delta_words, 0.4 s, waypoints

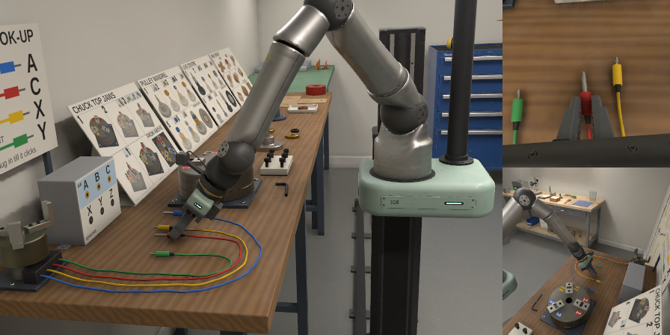R -188 467 1076, -64 77 8, 13 0 99, 12. Camera 484, -2 29 96, 100 5 0

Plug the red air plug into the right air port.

R left 7 up 37 away 10 close 12
